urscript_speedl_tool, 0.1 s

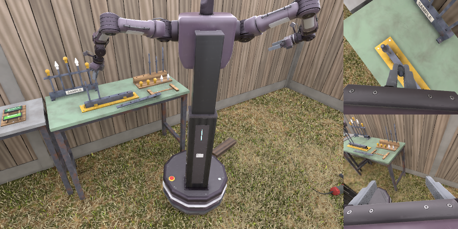R 670 431 1442, -74 50 46, 53 0 85, 110. L -533 614 1373, -37 93 8, 21 0 98, 11. Base. Camera 1615, 0 56 83, 100 0 0

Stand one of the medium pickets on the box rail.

speedl(in_tool([0.000, 0.000, 0.000, 0.00, 0.00, 0.00]), a=5) # right
rq_move(0) # right
speedl(in_tool([-0.004, -0.007, 0.014, 0.00, 0.00, 0.00]), a=5) # left
rq_move(255) # left
set_base([0.000, 0.000, 0.00])
